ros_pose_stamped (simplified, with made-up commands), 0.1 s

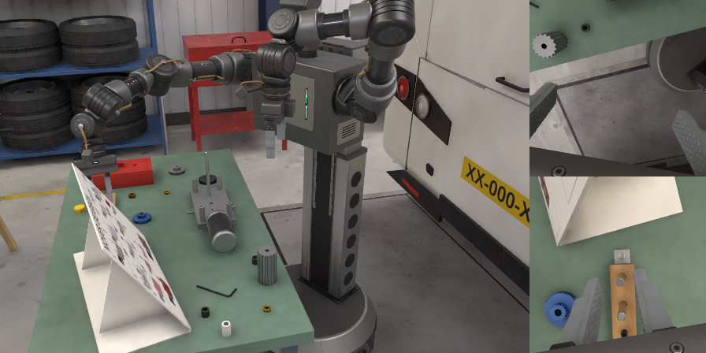R 742 -138 951, 11 32 -94, 94 -34 0, 30. L 444 249 1147, 0 0 -100, -84 -54 0, 110. Base. Camera 1262 1070 1633, -62 -65 -45, -72 69 -1
right_pose: {position: {x: 0.7424, y: -0.1377, z: 0.9510}, orientation: {x: -0.806, y: -0.566, z: -0.141, w: 0.101}}
right_gripper: {position: 0.0303}
left_pose: {position: {x: 0.4438, y: 0.2489, z: 1.1472}, orientation: {x: -0.878, y: 0.479, z: 0.002, w: 0.000}}
left_gripper: {position: 0.1100}
base: {forward: 0.0000, left: 0.0000, turn_left: 0.000}

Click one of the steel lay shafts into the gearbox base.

right_pose: {position: {x: 0.7391, y: -0.1368, z: 0.9505}, orientation: {x: -0.806, y: -0.566, z: -0.141, w: 0.101}}
left_pose: {position: {x: 0.4430, y: 0.2492, z: 1.1467}, orientation: {x: -0.877, y: 0.480, z: 0.002, w: 0.000}}
